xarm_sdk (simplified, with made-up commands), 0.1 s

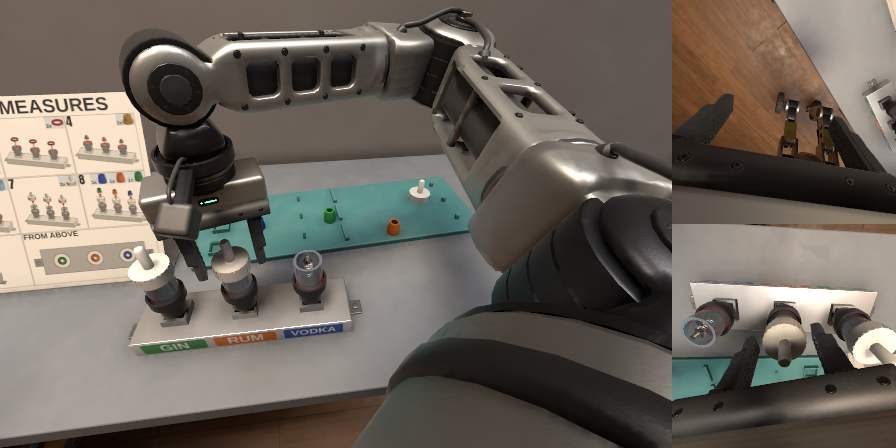R 361 -156 1013, 0 0 -100, 41 91 0, 60. L 452 251 1179, 0 0 -100, 0 -100 0, 110. Base. Head -47 41. Camera 97 -62 1284, 51 -56 -65, -74 -68 0
right.set_servo_cartesian([360.8, -155.9, 1012.7, 179.9, 0.0, 155.7])
right.set_gripper_position(463)
left.set_servo_cartesian([451.7, 250.6, 1178.8, 179.9, 0.0, 0.1])
left.set_gripper_position(850)
base.move(0.0, 0.0, 0.0)
head.move(-47.3, 40.6)

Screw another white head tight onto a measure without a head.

right.set_servo_cartesian([361.0, -155.9, 1012.5, 180.0, 0.3, 178.0])
right.set_gripper_position(278)
left.set_servo_cartesian([451.8, 250.5, 1178.7, 180.0, 0.0, 0.1])
base.move(-0.2, 0.0, 0.0)
